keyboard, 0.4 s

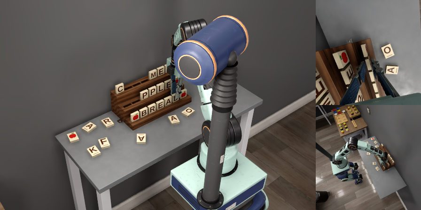R 90 1167 1568, -3 100 1, 61 2 -79, 22. Base. Camera 1245, 0 62 78, 100 0 0

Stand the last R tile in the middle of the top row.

> d1 r61 s22 q6 z31
